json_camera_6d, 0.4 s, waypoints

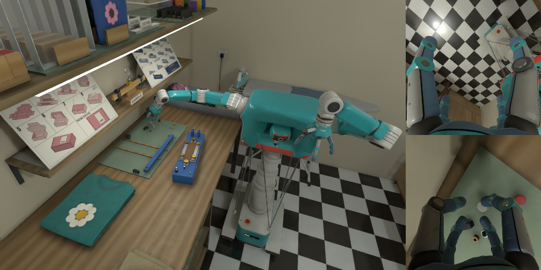R -370 -129 1670, -52 57 63, 72 70 -4, 35, tips 0 -24 123, 24 0 123, 0 24 123, -24 0 123. L 466 55 1000, -4 82 58, -94 -22 25, 126, tips 0 73 123, 73 0 123, 0 -73 123, -73 0 123. Base. Camera 1773, 4 -81 -58
{"right": {"position": [-0.370, -0.129, 1.670], "rotation": [0.467, -0.431, 0.772, 0.716, 0.697, -0.044], "gripper": 0.035, "thumb": [0.000, -0.024, 0.123], "index": [0.024, 0.000, 0.123], "middle": [0.000, 0.024, 0.123], "ring": [-0.024, 0.000, 0.123]}, "left": {"position": [0.466, 0.055, 1.000], "rotation": [-0.326, 0.535, -0.780, -0.945, -0.217, 0.246], "gripper": 0.126, "thumb": [0.000, 0.073, 0.123], "index": [0.073, 0.000, 0.123], "middle": [0.000, -0.073, 0.123], "ring": [-0.073, 0.000, 0.123]}, "base": [0.000, 0.000, 0.000]}

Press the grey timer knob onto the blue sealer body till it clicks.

{"right": {"position": [-0.371, -0.098, 1.691], "rotation": [0.496, -0.487, 0.719, 0.860, 0.392, -0.328], "gripper": 0.035, "thumb": [0.000, -0.024, 0.123], "index": [0.025, 0.000, 0.123], "middle": [0.000, 0.024, 0.123], "ring": [-0.024, 0.000, 0.123]}, "left": {"position": [0.466, 0.055, 1.000], "rotation": [-0.326, 0.536, -0.779, -0.945, -0.217, 0.246], "gripper": 0.126, "thumb": [0.000, 0.073, 0.123], "index": [0.073, 0.000, 0.123], "middle": [0.000, -0.073, 0.123], "ring": [-0.073, 0.000, 0.123]}, "base": [0.000, 0.000, 0.000]}
